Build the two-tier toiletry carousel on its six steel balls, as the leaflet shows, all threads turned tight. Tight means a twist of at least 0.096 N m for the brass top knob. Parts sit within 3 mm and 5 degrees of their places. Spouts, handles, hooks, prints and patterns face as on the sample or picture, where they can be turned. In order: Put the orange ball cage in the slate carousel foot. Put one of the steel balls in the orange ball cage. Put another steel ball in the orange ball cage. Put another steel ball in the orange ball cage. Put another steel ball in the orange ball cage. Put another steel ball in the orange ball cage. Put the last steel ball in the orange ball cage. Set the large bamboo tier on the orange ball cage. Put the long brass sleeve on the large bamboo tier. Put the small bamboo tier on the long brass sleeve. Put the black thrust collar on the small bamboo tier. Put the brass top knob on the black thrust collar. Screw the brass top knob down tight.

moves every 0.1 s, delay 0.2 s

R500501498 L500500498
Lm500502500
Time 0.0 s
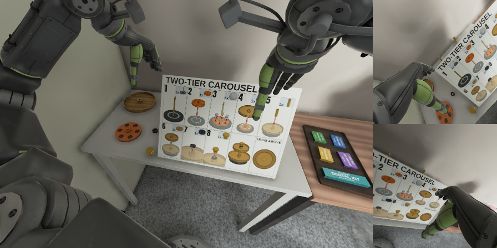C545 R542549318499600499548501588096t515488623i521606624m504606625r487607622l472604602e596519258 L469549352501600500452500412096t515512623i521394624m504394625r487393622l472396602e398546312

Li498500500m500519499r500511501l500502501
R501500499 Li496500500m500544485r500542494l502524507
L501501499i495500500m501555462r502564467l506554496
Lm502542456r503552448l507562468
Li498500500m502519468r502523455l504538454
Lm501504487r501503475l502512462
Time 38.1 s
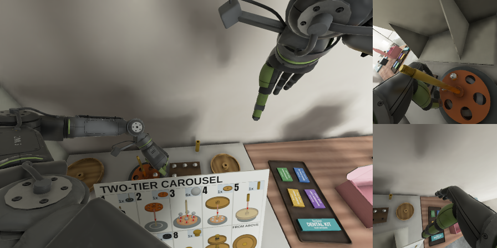C545 R542549318499600499548501588096t515488623i521606624m504606625r487607622l472604602e596519258 L471645325506600503424503565020t516478607i517429608m507457571r490460561l478460555e394565308

L528501510511508489500r500500502l500500502
L528501509511509489500
L530503508511508490500
L531504508510507490500l501500501
L526503507508506492500e513508509
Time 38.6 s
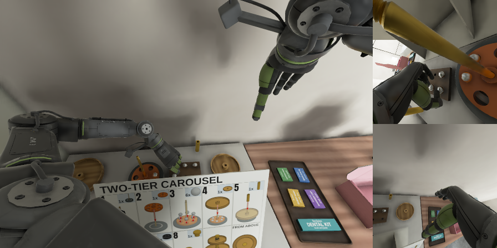C545 R542549318499600499548501588096t515488623i521606624m504606625r487607622l472604602e596519258 L485647331526595519434503575019t517477606i517430608m507456574r490459565l478460557e400571311

L519502505506505494500
L510501502l500501501
hold
hold
hold
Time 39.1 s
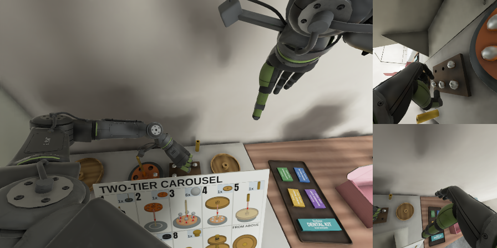C545 R542549318499600499548501588096t515488623i521606624m504606625r487607622l472604602e596518258 L499647335542586528444500583019t517476607i517430608m507456574r490460566l479461559e405575315

hold
L501507499
L501513500t501495500i501505500
L500515499
L500514498501501500500i501505500
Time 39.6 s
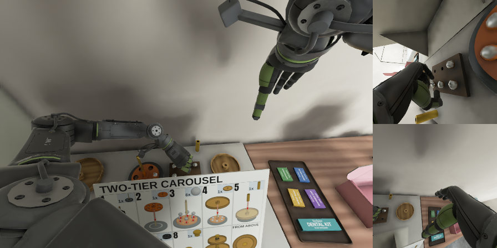C545 R542549318499600499548501588096t515488623i521606624m504606625r487607622l472604602e596518258 L499649335542586528443500582018t517476607i517430608m507456574r490460566l478461560e406576315

L500509499i500505500
L500504499500500500500t500499500i500505500
Lt500498500i501505500
Lt500497500i500500499
Lt500500499i500502499
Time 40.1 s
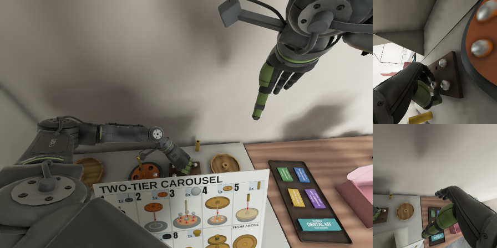C545 R542549318499600499548501588096t515488623i521606624m504606625r487607622l472604602e596518258 L499654335542586528444500583010t518471607i518437608m507456574r490460566l478461560e407579315

Lt500497498i500505497m500500499r500500498l500499498
Lt501494497i502508497m500500497r500500497l501500497
Ll501499497
Lt501493497i502509496m500500497r500500497l501499497
Li501509496m500500497r500500497
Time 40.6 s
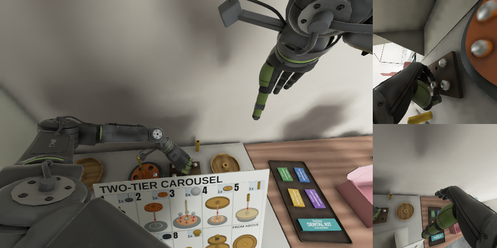C545 R542549318499600499548501588096t515488623i521606624m504606625r487607622l472604602e596518258 L499654336542586528444500583008t518470606i518438608m507456572r490460564l479461557e407579315

L500497499m500500497l500500498
L500492499m500500497r500500497l500500498
L500484499499498501500
L499479498497495503500m500500497r500499497l500499498
L494479498494491505500
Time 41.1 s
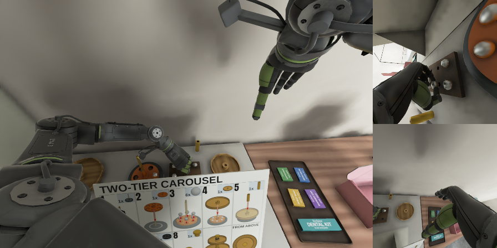C545 R542549318499600499548501588096t515488623i521606624m504606625r487607622l472604602e596518258 L498652335542586528443500582007t518469607i518438608m507456567r490460560l479460554e407578315

L488482498491489506500m500500497r500499498l500499498
L479486497490488507500
L472491496490487507500
L467495496490487507500m500499499r499499499
L466498495490487507500
